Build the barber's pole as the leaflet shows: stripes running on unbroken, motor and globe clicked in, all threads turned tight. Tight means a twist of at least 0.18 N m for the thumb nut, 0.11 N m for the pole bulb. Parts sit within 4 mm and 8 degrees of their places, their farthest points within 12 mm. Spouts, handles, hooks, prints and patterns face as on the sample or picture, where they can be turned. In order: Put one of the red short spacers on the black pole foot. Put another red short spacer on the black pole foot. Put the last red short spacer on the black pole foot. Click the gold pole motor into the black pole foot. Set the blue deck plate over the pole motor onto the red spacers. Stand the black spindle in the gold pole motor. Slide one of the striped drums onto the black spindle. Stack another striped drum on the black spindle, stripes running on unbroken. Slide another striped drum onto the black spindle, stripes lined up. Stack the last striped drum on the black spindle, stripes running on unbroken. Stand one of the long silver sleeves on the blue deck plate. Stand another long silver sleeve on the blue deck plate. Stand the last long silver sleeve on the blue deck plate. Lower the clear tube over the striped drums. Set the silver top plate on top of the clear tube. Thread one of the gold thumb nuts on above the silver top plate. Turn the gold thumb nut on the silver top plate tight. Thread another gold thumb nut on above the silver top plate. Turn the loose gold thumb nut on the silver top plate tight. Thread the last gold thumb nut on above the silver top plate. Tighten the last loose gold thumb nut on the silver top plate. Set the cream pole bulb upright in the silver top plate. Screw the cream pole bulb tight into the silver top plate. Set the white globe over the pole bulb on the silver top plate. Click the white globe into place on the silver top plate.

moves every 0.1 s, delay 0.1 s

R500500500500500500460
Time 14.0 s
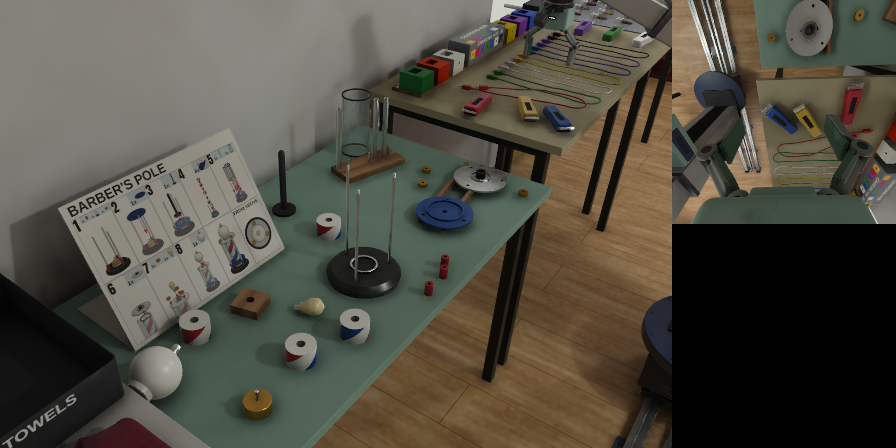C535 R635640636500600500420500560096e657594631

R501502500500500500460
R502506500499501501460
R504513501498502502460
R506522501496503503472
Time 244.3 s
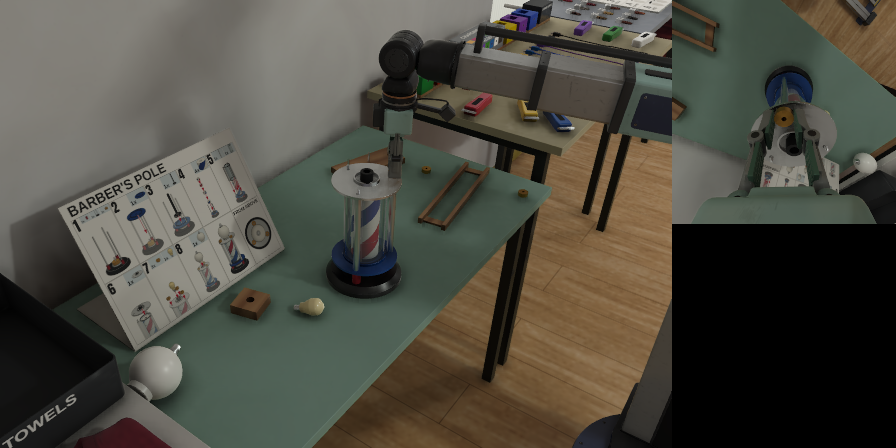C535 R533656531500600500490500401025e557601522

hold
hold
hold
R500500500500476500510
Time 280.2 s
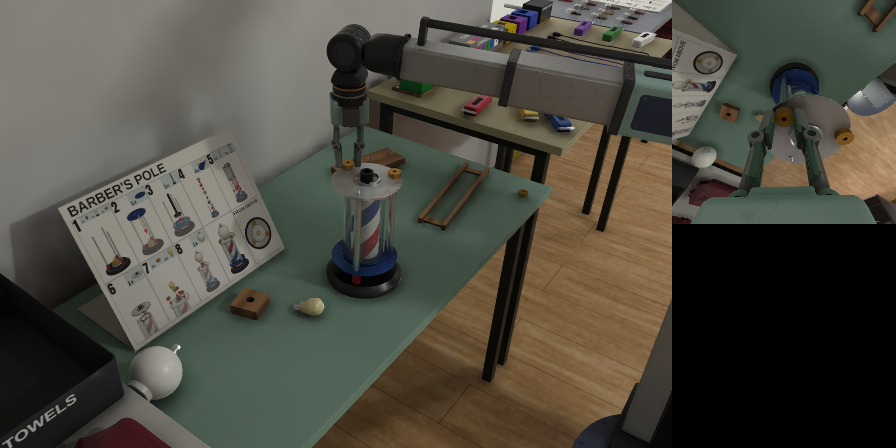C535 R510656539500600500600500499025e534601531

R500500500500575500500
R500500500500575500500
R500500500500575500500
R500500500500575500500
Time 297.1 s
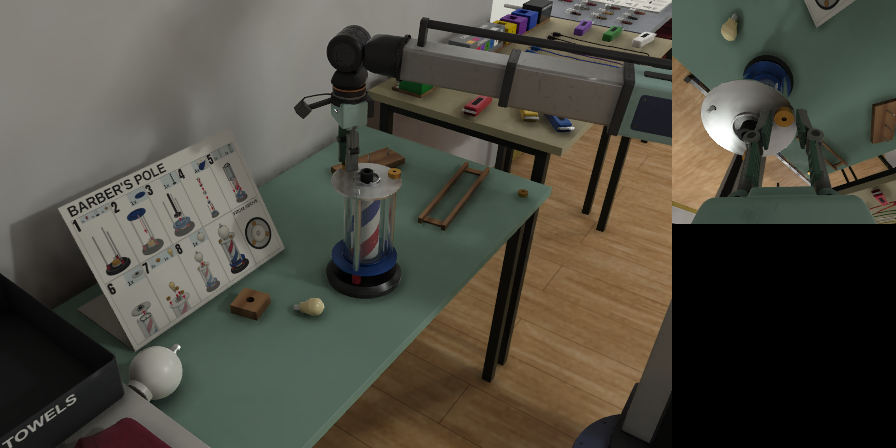C535 R510656539500600500459500591032e534601530

R500500500500448500500
hold
R500500500500489500500
hold
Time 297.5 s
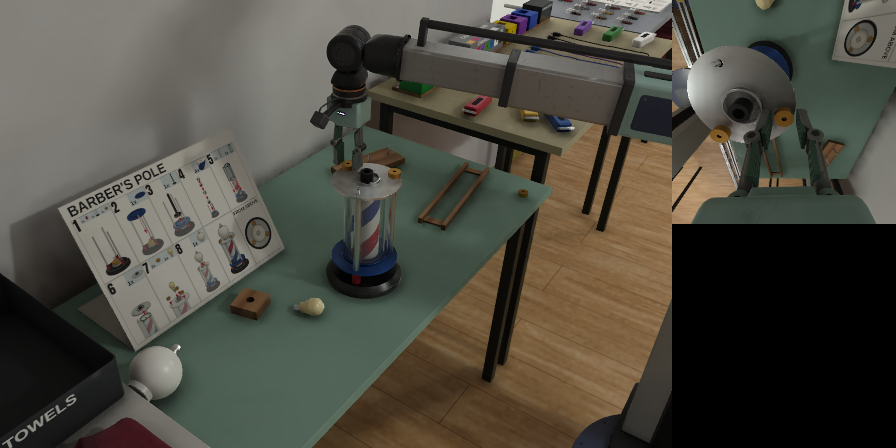C535 R510656539500600500417500556032e534601531

hold
hold
R500500500500523500480
R500500500500546500500
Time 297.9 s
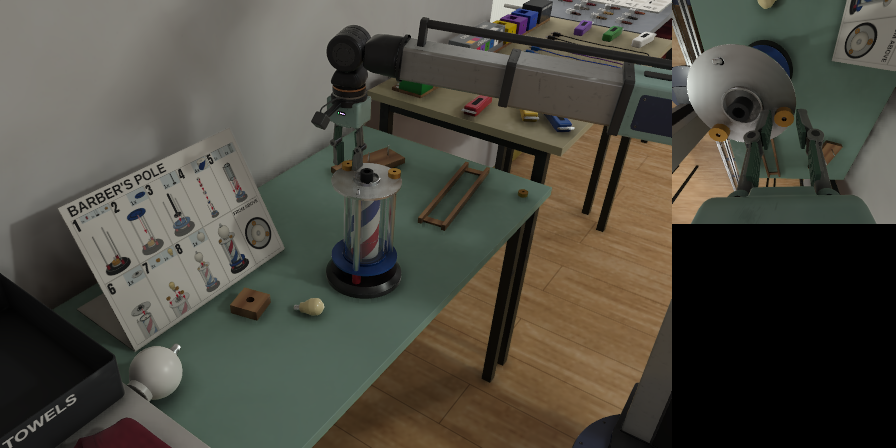C535 R510656539500600500417500555032e534601531

R500500500500566500500
R500500500500573500500
R500500500500575500500
R500500500500575500500
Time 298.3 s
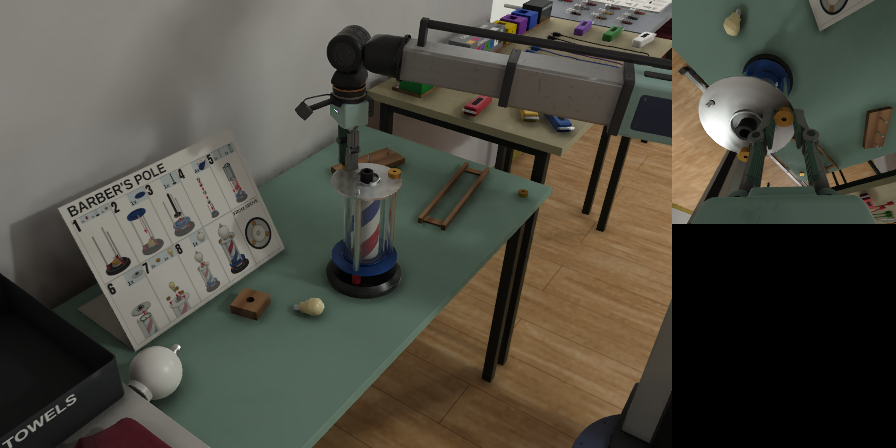C535 R510656539500600500470500596024e534601531

R500500500500575500500
R500500500500572500500
R500500500500553500500
R500500500500532500500
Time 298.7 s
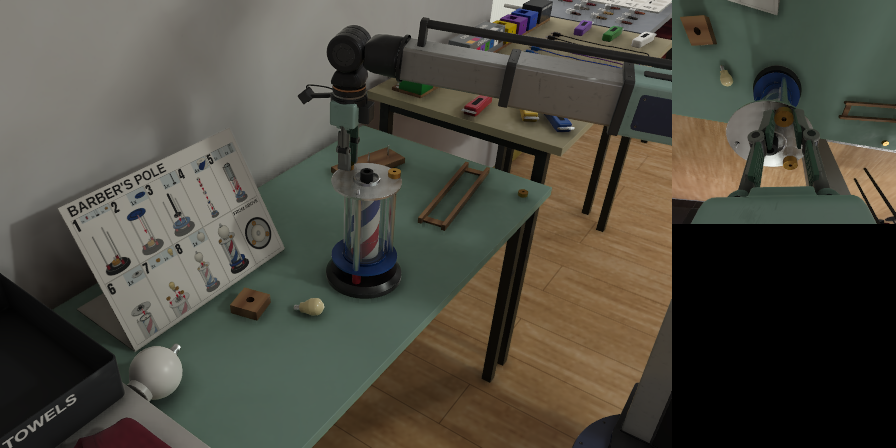C535 R510656539500600500548500588025e534601530

hold
hold
hold
hold
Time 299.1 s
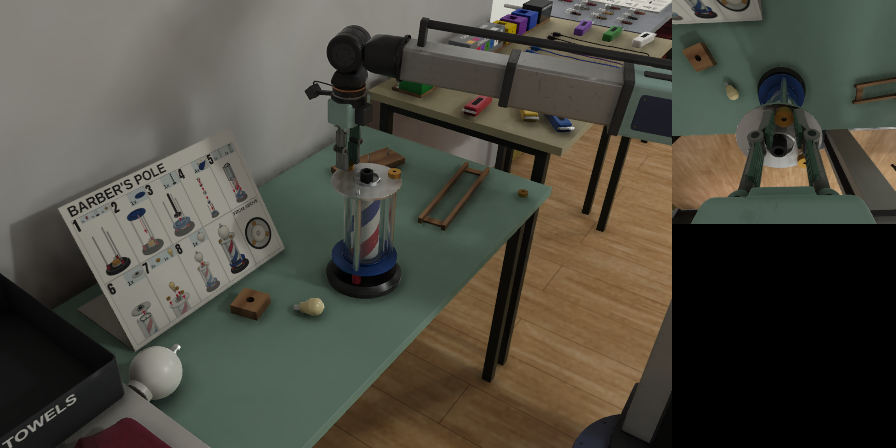C535 R510656539500600500562500578025e534601530

R500500500500511500500
R500500500500523500500
R500500500500542500500
R500500500500558500500
R500500500500569500500
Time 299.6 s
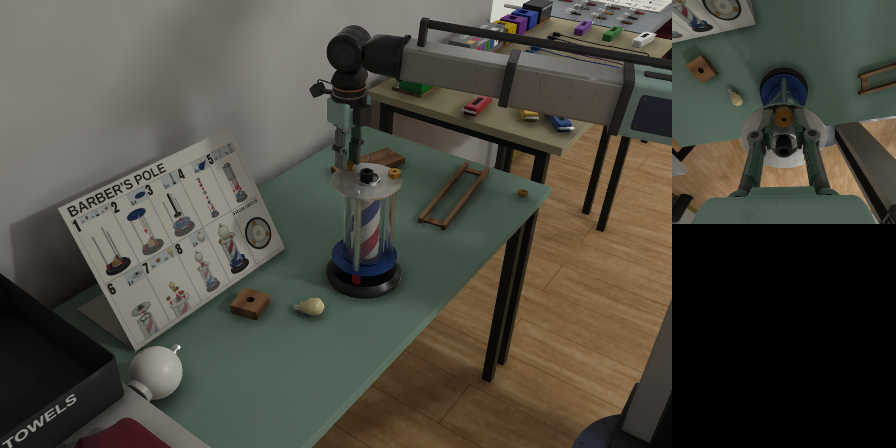C535 R510656539500600500576500565026e534601530

R500500500500570500500
R500501500500553500500
hold
hold
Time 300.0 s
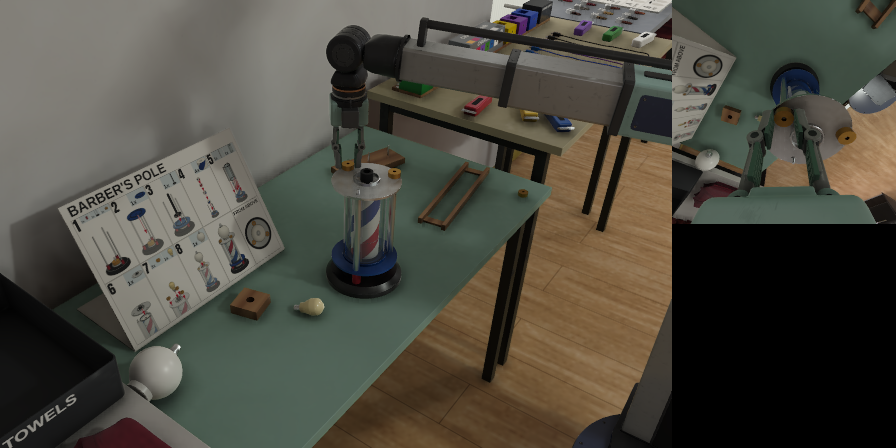C535 R510656539500600500600500499026e534601530

hold
hold
hold
R500500500500511500500
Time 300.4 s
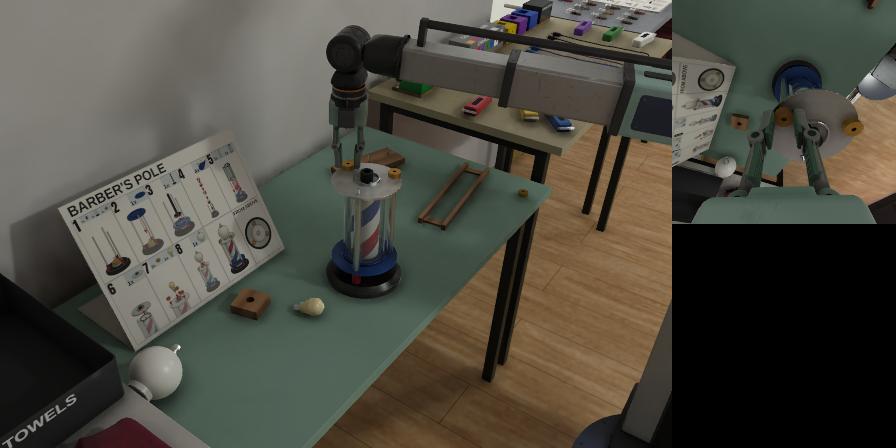C535 R510656539500600500599500489025e533601530

R500500500500523500500
R500500500500542500500
R500500500500558500500
R500501500500568500500
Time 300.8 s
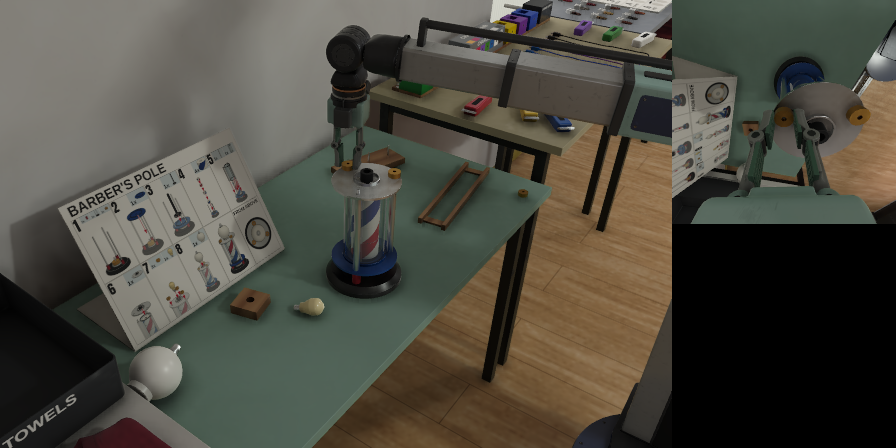C535 R510656539500600500592500462024e534601530

R500501500500571500500
R500501500500553500500
R500500500500531500500
hold
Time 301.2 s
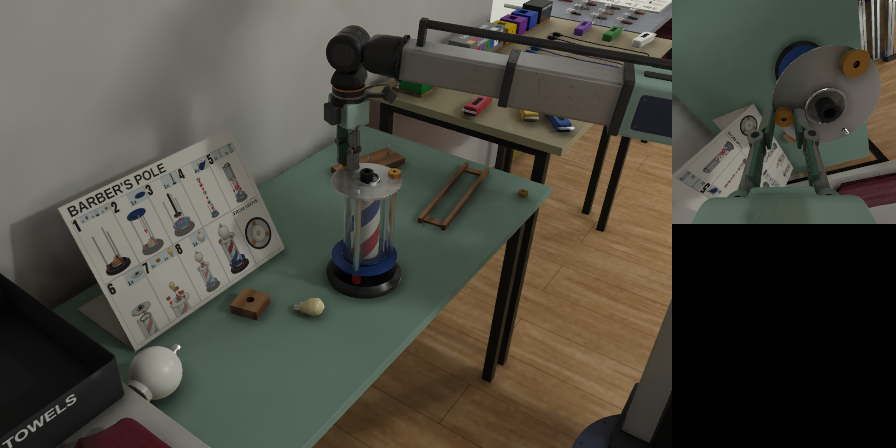C535 R510656539500600500547500412025e533601531

hold
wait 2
R500500500500501500518
hold
hold
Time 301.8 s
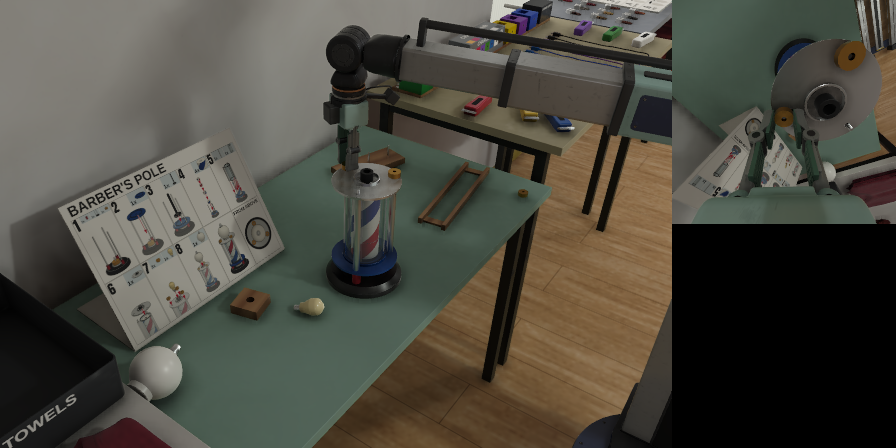C535 R510656539500600500542500409023e533601531

hold
hold
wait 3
R500497500
R500492500
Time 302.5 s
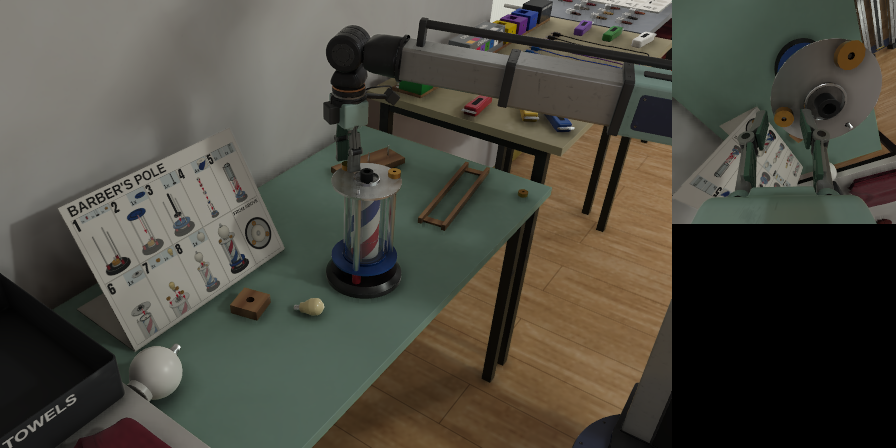C535 R510656539500600500542500409042e533601531

R503484502
R508475505
R520477513500497500500
R537489523500492500500
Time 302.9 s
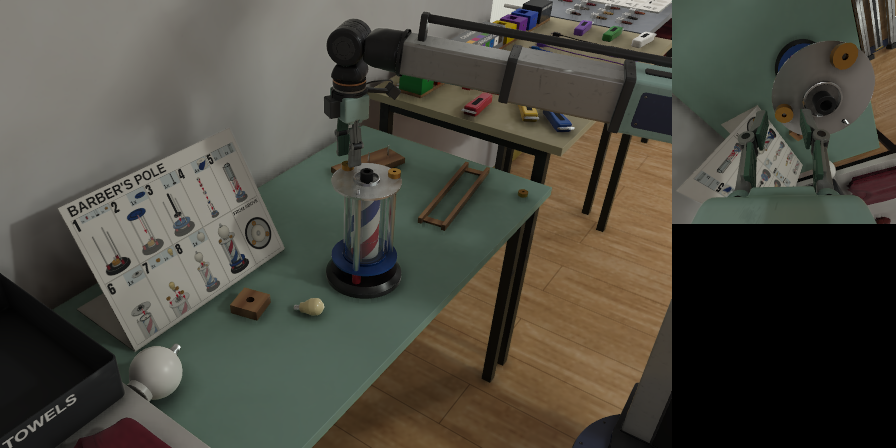C535 R511652540500600500542500409042e534598531

R548505531500486500500
R552516533500480500500
R551520533500476500500
R549522531500475500500
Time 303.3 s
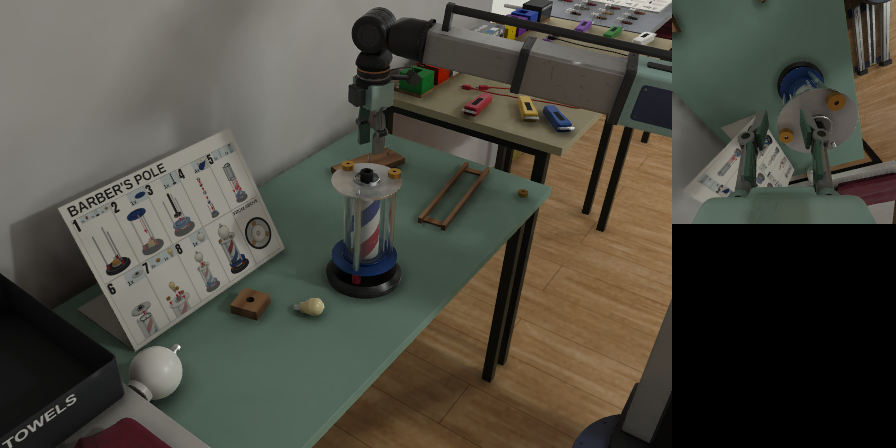C535 R524651548500600500553500415042e547596538

R549523531500474500500
R548523531500474500500
R549524531500474500500
R548523531501474500500
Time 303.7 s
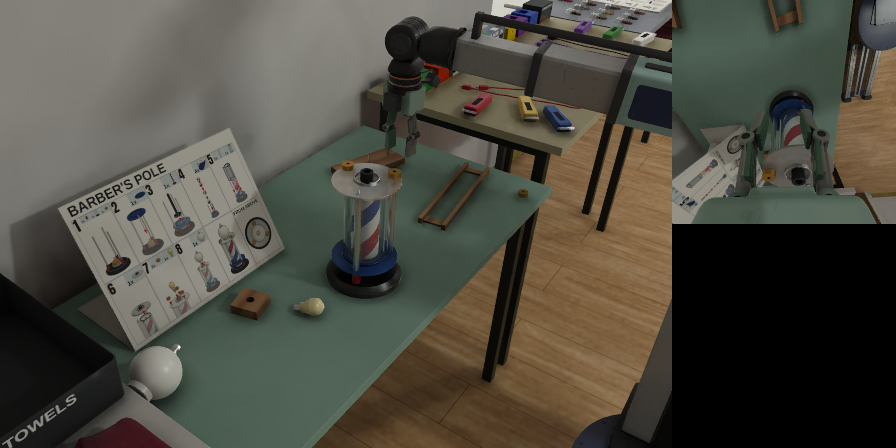C535 R540658558500600500575500434042e562603546

R548523530501474500500
R548523530501474500500
R549524531500474499500
R548523531500474499500
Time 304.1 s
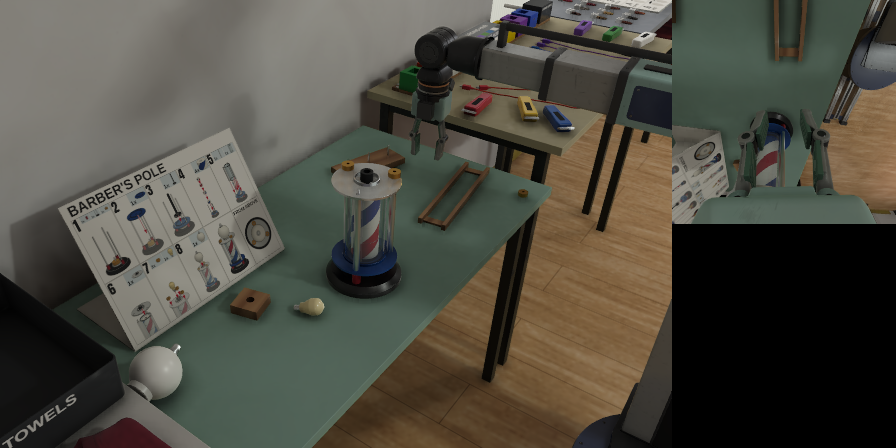C535 R556666567500600500591500458042e577610553

R548523531500474499500
R548523530500474500500
R548523531500474500500
R549523531500474500500
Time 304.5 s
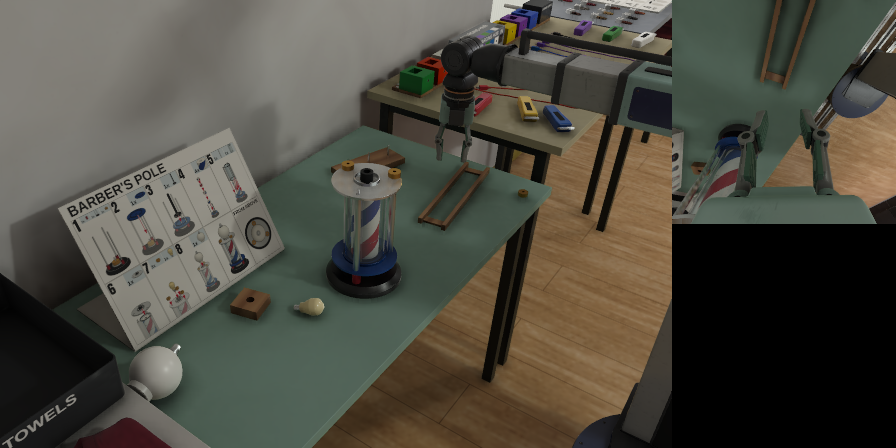C535 R572674577500600500599500486042e591616561

R548523531501474500500
R548523530501474500500
R548523530501474500500
R548523531500474499500
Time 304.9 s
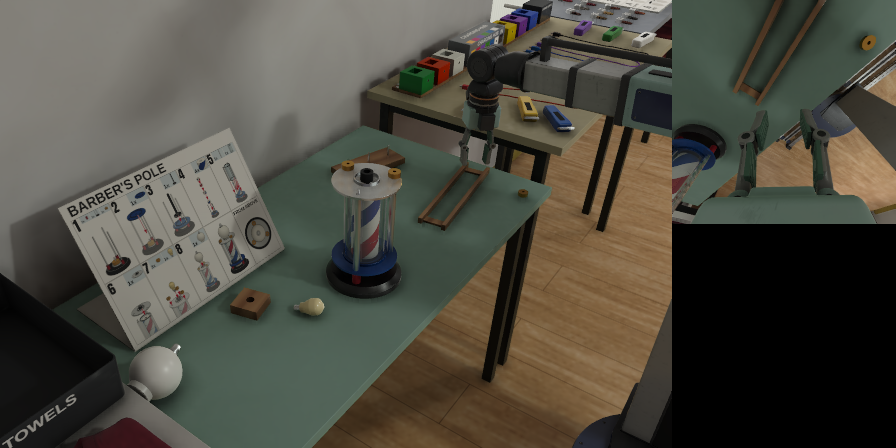C535 R588681587500600500599500515042e605622568

R549523531500474499500
R548523531500474499500
R549524531500474500500
R549526531500474500500
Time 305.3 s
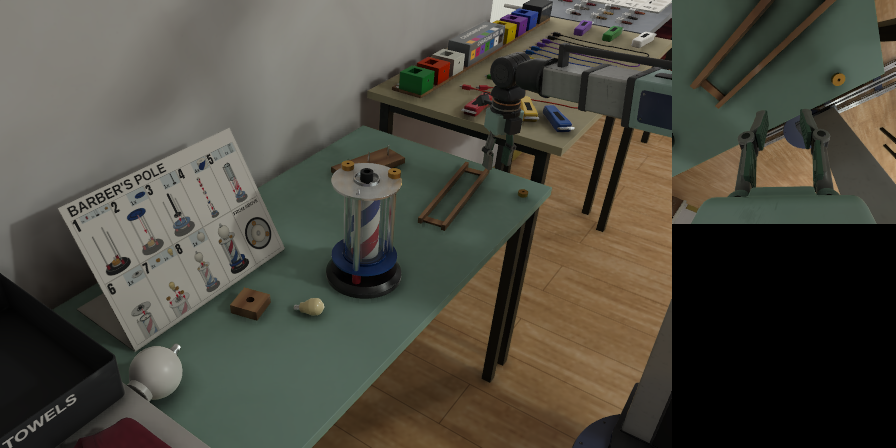C535 R604689596500600500590500543042e618629576

R548527531501478500500
R545530529501483500500
R537528523501490499500
R525525515
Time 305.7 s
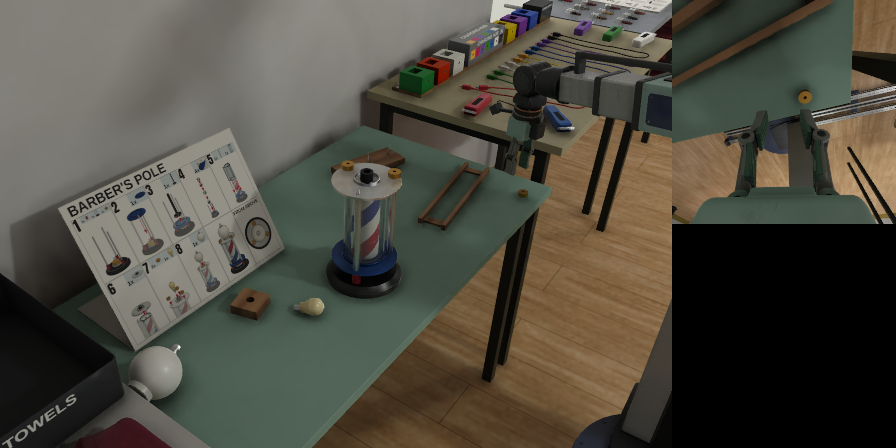C535 R620698606500600500576500565042e632636585

R514517508500498499500
R506510503
hold
hold
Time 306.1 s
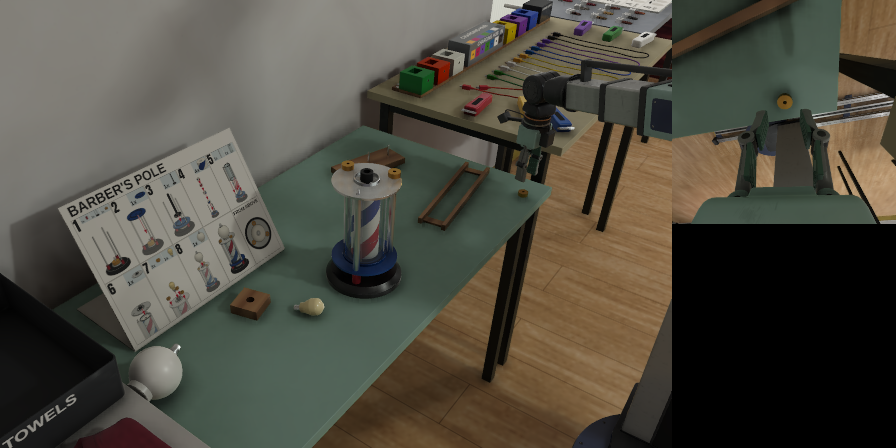C535 R626704610500600500573500568042e637642588

hold
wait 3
R500503500500500500509
R500508500
R500516500
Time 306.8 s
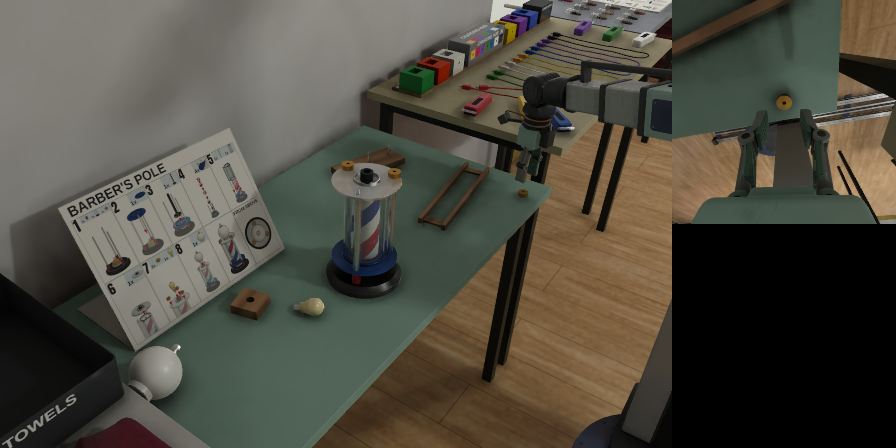C535 R626705610500600500573500568042e637642588

R500522500
R500524500
R500522500
R500517500
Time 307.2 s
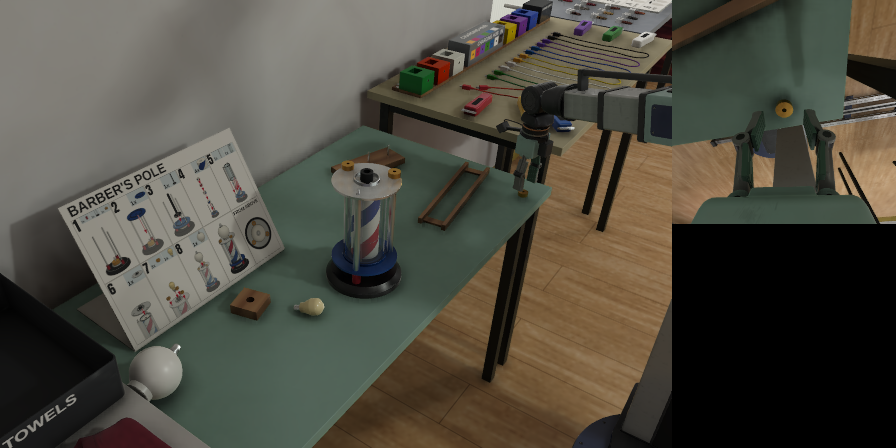C535 R627712610500600500573500568051e637647588

R500513500
R500508500
hold
hold
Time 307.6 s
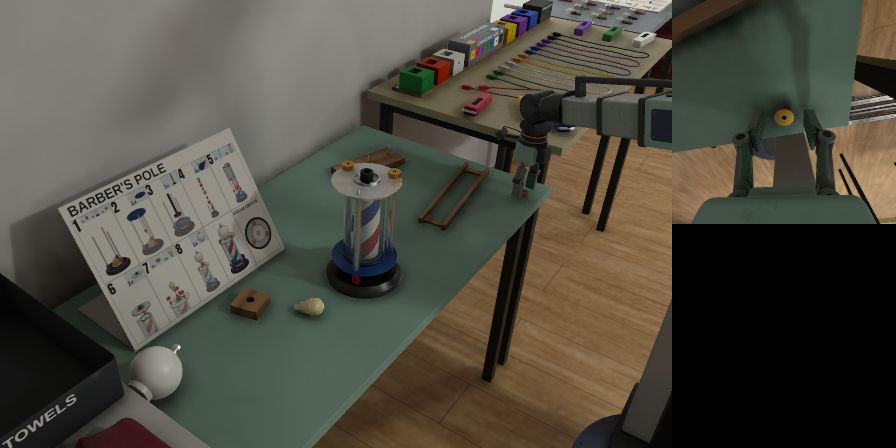C535 R626716610500600500573500568051e637651588

hold
R500500500500500500462
hold
hold
hold
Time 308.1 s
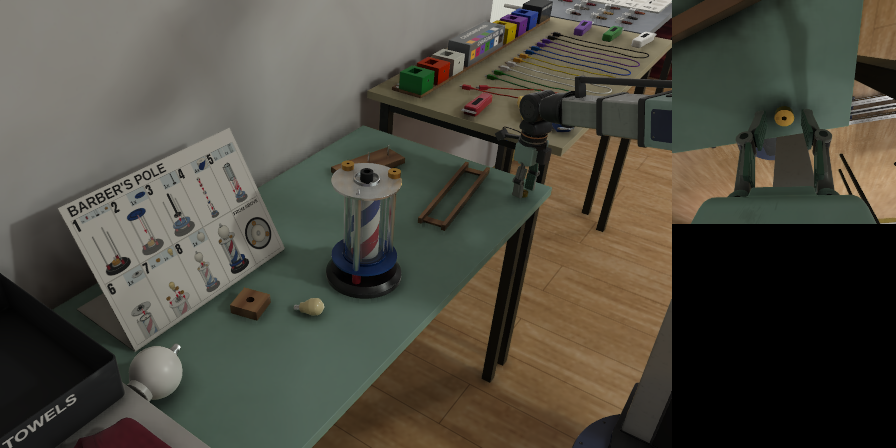C535 R626716610500600500573500568035e637652588

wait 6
R500499500
R500494500
R499486499
R495473495500499500500
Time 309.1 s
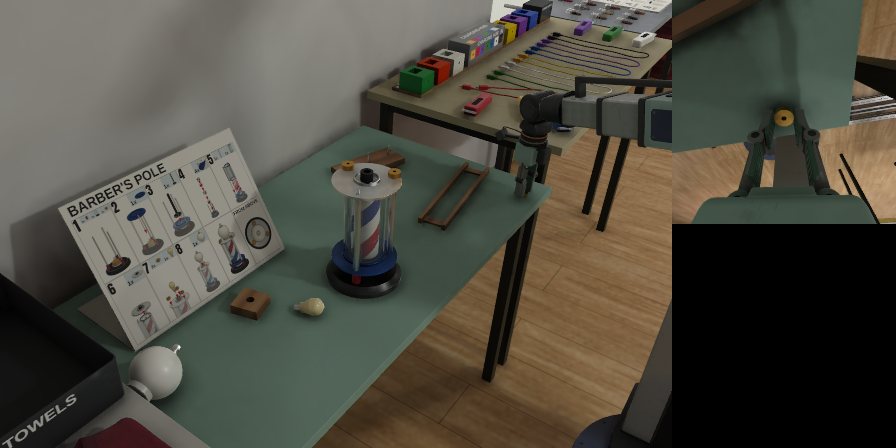C535 R626716610500600500573500568025e637651588

R489461490500497500500
R479453482500491500500
R471450474500485500500
R463454467500479500500
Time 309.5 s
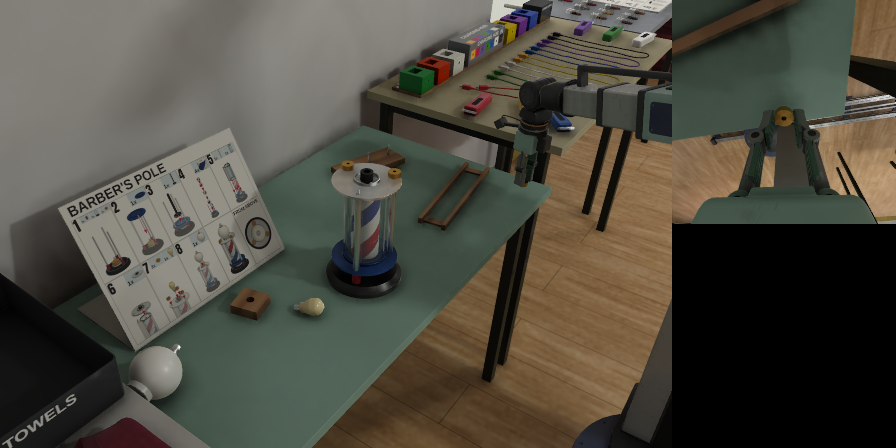C535 R624705607500600500571500570025e634642586

R459460463500476500500
R456466461500475500500
R454469460500475501500
R454470460499475501500
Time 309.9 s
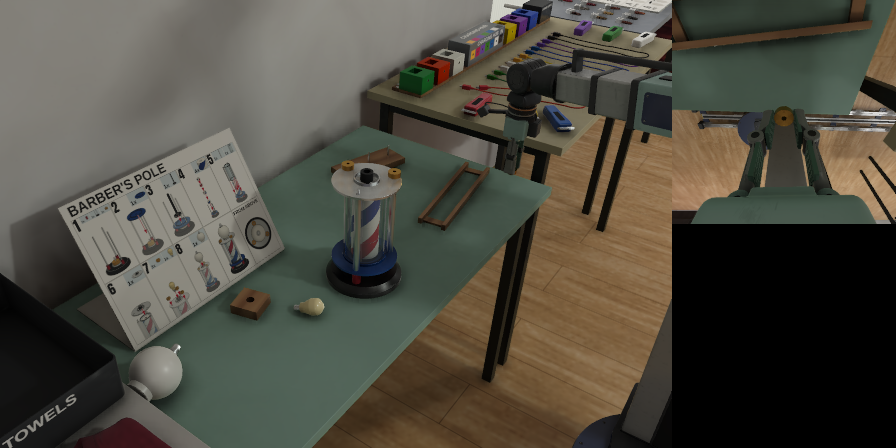C535 R611691597501600501552499586025e624630576

R454470459499475500500
R454471459499475500500
R454470459500475500500
R454471459500474500500
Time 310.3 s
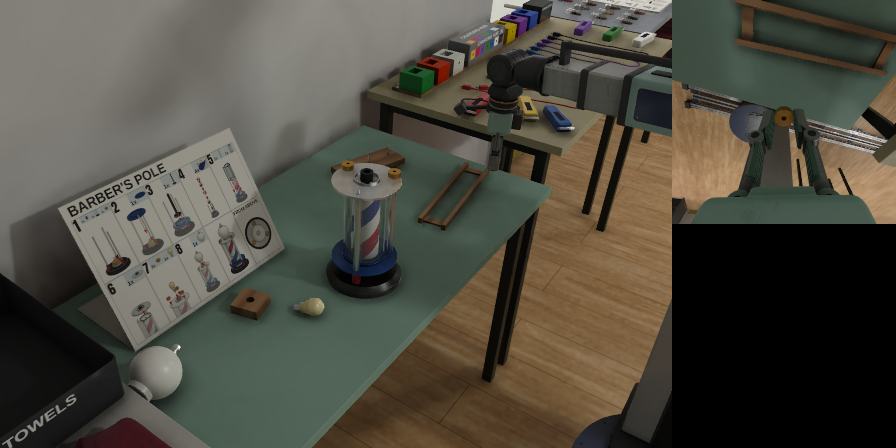C535 R595681584501600500526500597025e611622565

R454470459500474500500
R453471459499474500500
R453470460499475500500
R454470460499475501500
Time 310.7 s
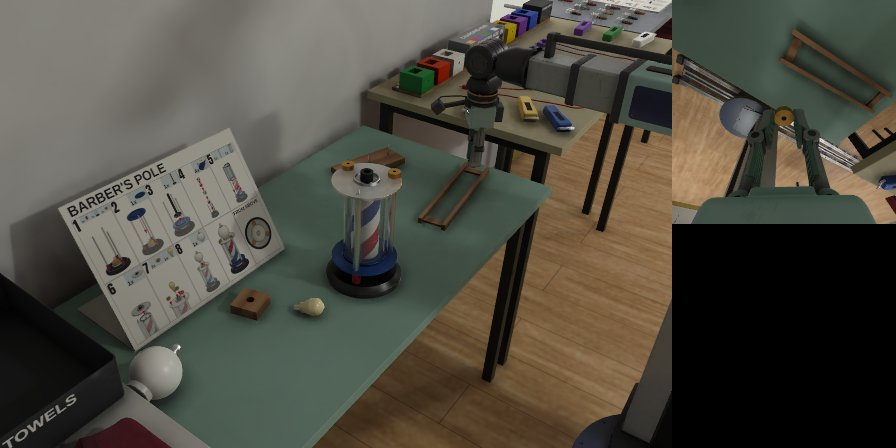C535 R580671571501600501497499600025e599614554

R454470459500475501500
R454471459500475501500
R454471459500475500500
R453471459499475500500
